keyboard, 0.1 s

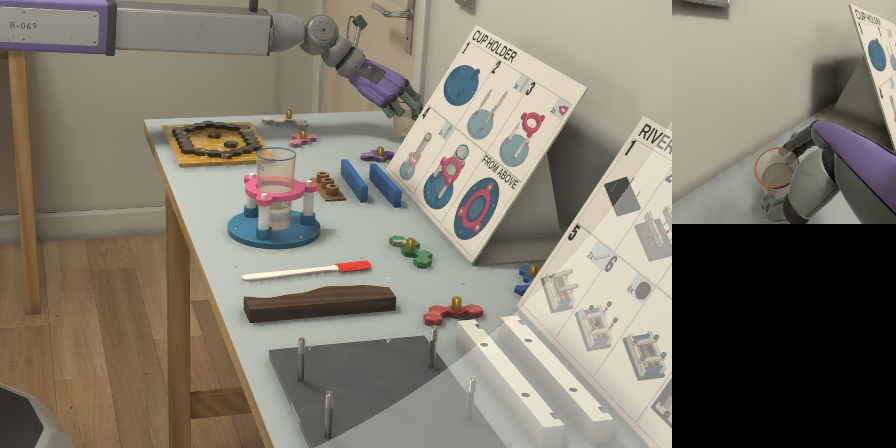R 163 605 2137, 45 77 46, 71 0 -70, 50, tips 15 13 122, 23 81 123, 6 75 123, -9 31 78, -18 32 70. Base. Camera 659, 2 37 93, 100 -4 0

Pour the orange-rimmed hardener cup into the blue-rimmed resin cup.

> x19 thumb 0 2 0 index 0 -1 0 middle 0 -1 0 little 1 0 -1
